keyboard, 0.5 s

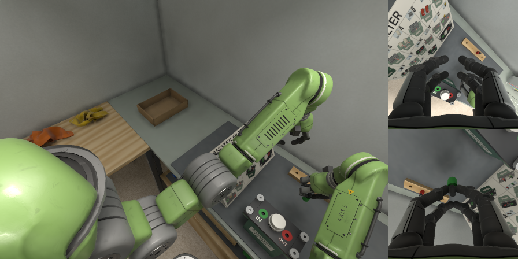R 422 621 259, 4 97 23, -97 -2 24, 9, tips 18 -13 146, 18 12 146, -18 6 146, -18 -6 146. L 328 465 385, 28 94 19, 95 -24 -19, 18, tips 19 17 147, 18 -17 147, -18 -17 147, -18 17 146. Base. Camera 1636, 0 74 67, 100 0 0

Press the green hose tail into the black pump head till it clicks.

R> a120 r25 s29 i2 q29 x9
